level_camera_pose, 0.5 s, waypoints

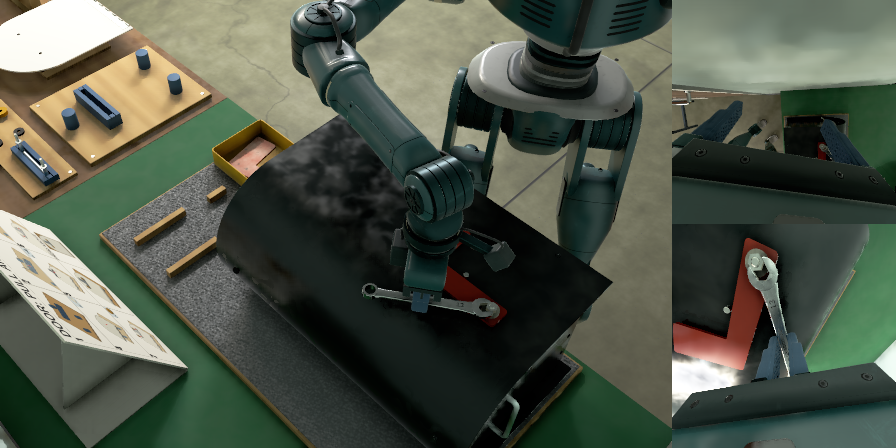R 111 825 569, -1 100 0, -19 0 -98, 12. L 424 506 511, 28 94 -19, -87 16 -47, 110. Base. Camera 1106, 0 77 64, 100 0 0
R528706392499600500481500402012 L606627378528594481413516453110 B500500500

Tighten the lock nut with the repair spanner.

R535707403501600499429500430000 L607627378527594481413515453110
